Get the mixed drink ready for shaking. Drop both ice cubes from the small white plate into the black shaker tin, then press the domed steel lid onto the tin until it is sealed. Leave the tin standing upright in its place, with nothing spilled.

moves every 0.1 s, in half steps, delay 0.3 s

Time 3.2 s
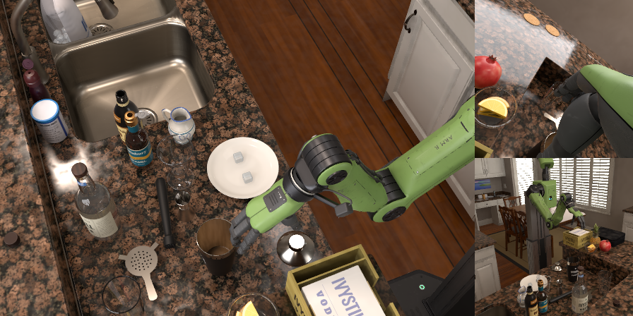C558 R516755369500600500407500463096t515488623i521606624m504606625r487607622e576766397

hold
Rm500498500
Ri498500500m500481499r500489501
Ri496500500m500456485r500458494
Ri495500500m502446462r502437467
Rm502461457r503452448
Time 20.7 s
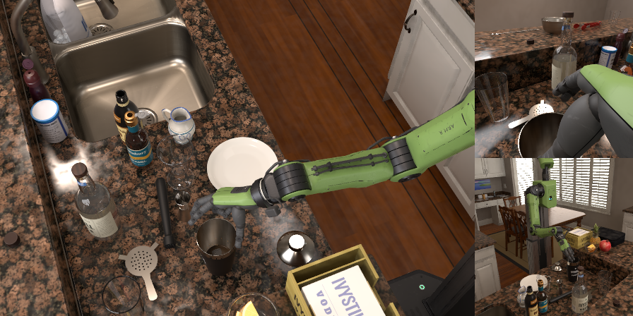C558 R489801393466583456412488546096t515491623i524604625m506603625r490540566e595782430

R606488531t500505500i500494500m500495500
R606498531502500498500i500495500m500495500
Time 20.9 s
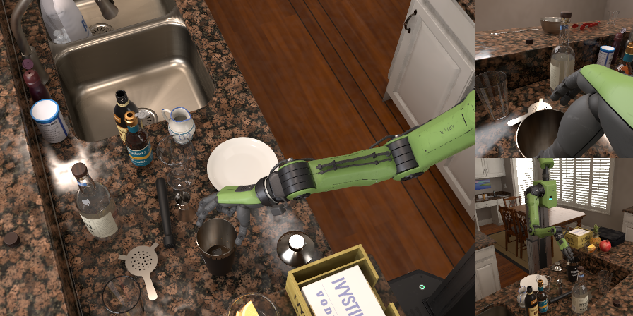C558 R495800395466583457412488546074t515504624i524591625m506594625r490540566e601784434

R601520528505496493500t500507500i500499500m500499500
R593542525510494488500t500501500i500499500
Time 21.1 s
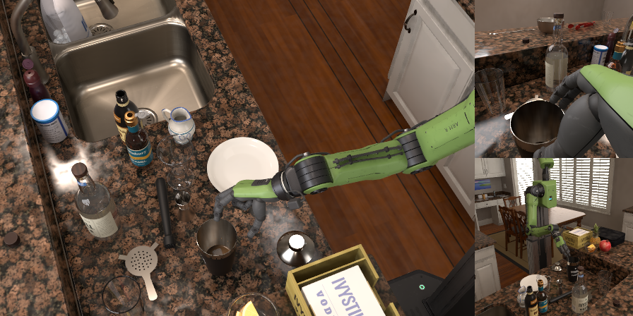C558 R505798398465583457412488547064t515507624i524586625m506586625r490540566e609785441

R580568520515490484500m500499500
R564584516519486483500
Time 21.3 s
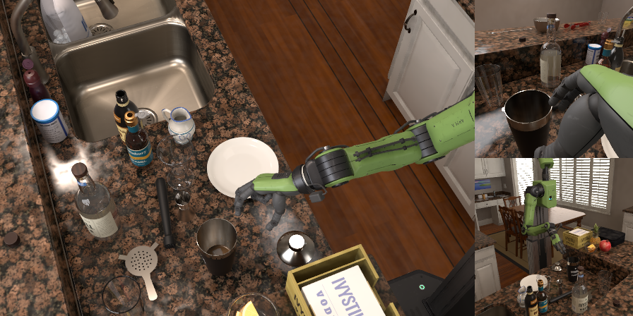C558 R516798402466584458412488546059t515510624i524583625m506585625r490540566e617785448

R549590509519484483500
R539588507517486485500
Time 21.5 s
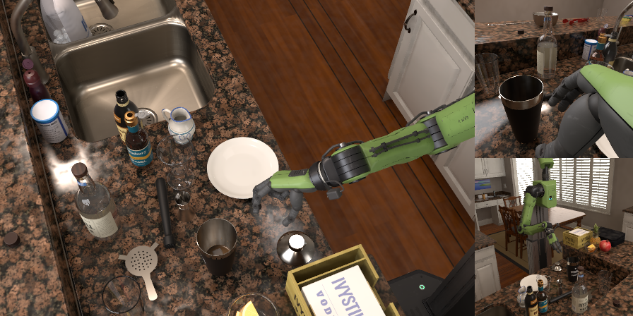C558 R525803405471587460411490544057t515512624i524583625m506584625r490540566e624785452

R531576506512488490500
R525560507507490493500
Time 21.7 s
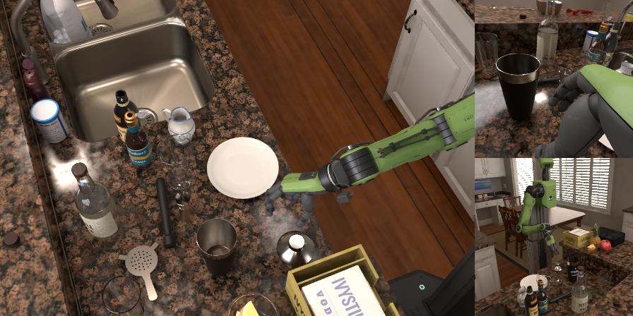C558 R532812406478591465408493538058t515511624i524583625m506584625r490540566e629785451

R515538505505494497500
R506516501
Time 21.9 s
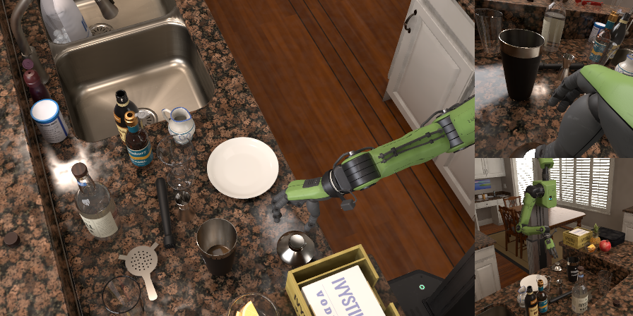C558 R535821407485594469406495533058t515511624i524583625m506583625r490540566e632786450

hold
hold
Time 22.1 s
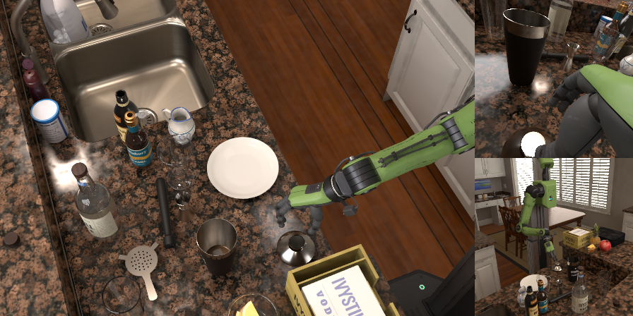C558 R538827408487595471405496530058t515511624i524583625m506583625r490540566e633786450

R499518492500496500500
R499536486500494500500
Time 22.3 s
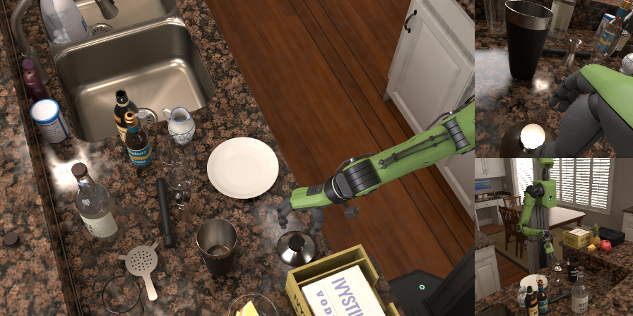C558 R538828408488595471404496529058t515511624i524583625m506583625r490540566e634786450

R497546481500492500500
R495542483500492500500
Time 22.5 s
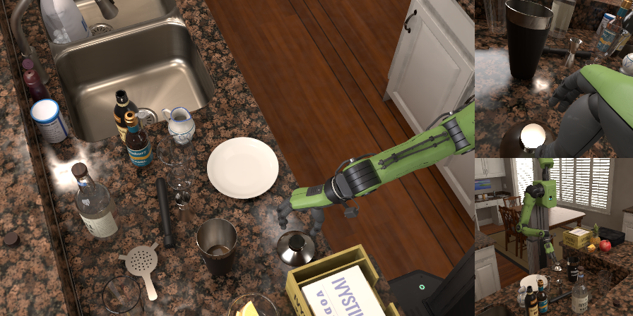C558 R538828408488595471404496529058t515511624i524583625m506583625r490540566e634786449

R497534485500494500500
R498526489500496500500
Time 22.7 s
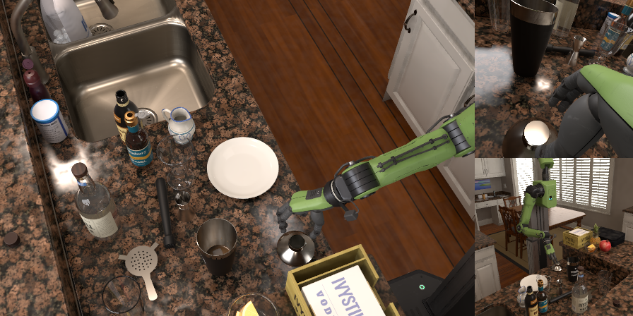C558 R538832406489595471404497527058t515511624i524583625m506583625r490540566e634787447

R499514494
hold
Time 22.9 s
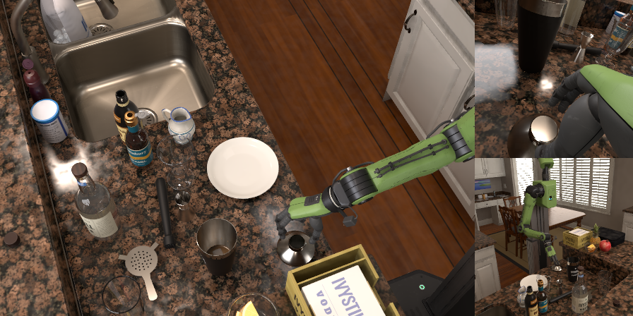C558 R538837404489595471403496524058t515511624i524583625m506583625r490540566e634788444

R500500500
hold
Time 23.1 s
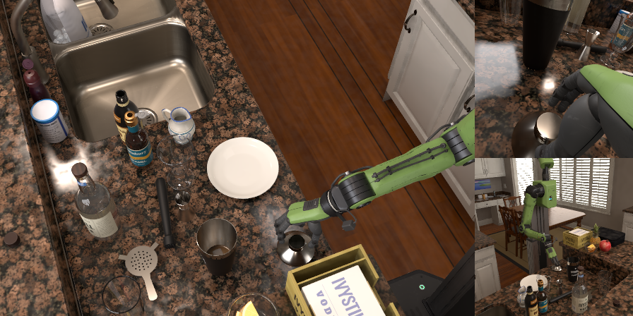C558 R537839403490595471403497523058t515511624i524583625m506583625r490540566e634788443

Rt500505500i500496500m500496500
Rt500512500i500488500m500488500
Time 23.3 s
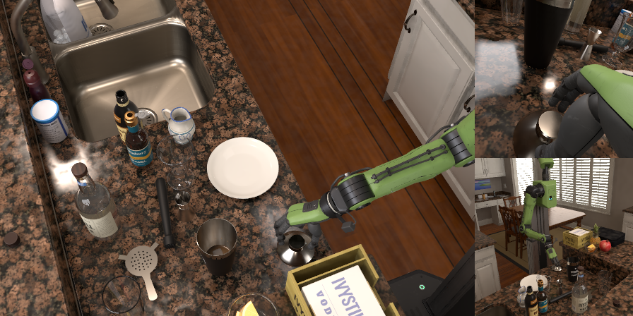C558 R537839403490595471403496523058t515511624i524583625m506583625r490540566e634788443

Rt500512500i500488500m500488500
Rt500511500i500488500m500488500
